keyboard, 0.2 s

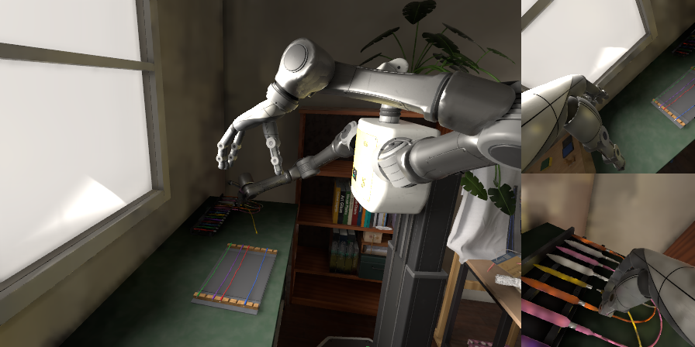R -111 695 1651, -25 97 6, 22 0 98, 0, tips 18 43 122, 19 59 123, 7 48 70, -11 46 62. L -12 170 628, 0 100 0, 93 0 -37, 104, tips 9 10 133, 25 -112 135, 6 -113 135, -11 -113 131. Base. Camera 718, 1 29 96, 100 -2 0

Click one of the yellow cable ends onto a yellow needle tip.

R> a3 f1 thumb 0 0 1
